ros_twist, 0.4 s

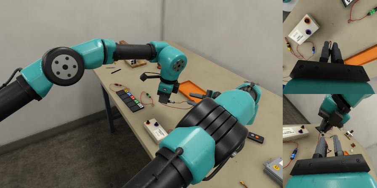R 763 -232 136, -8 100 -1, 70 7 71, 22. L 737 -120 110, -3 14 -99, 98 22 0, 11. Camera 165 -393 600, 67 46 -59, 54 -84 -4

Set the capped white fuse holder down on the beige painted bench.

right_twist: {linear: {x: 0.007, y: -0.044, z: 0.000}, angular: {x: 0.01, y: 0.01, z: -0.18}}
right_gripper: {position: 0.022}
left_twist: {linear: {x: 0.005, y: 0.009, z: -0.173}, angular: {x: 0.01, y: -0.01, z: 0.00}}
left_gripper: {position: 0.000}
